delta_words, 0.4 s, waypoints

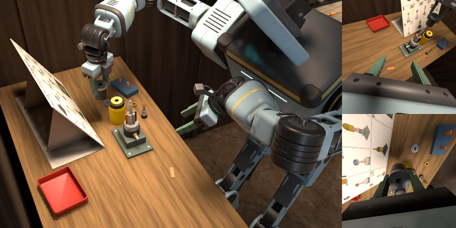R -213 915 1110, 0 100 0, 52 0 86, 50. L 70 852 882, -70 70 14, 21 1 98, 68. Base. Camera 1078, 3 68 73, 100 -4 0

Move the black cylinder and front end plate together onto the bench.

R left 24 down 88 away 18 cw 9 close 10 L right 0 B500500500
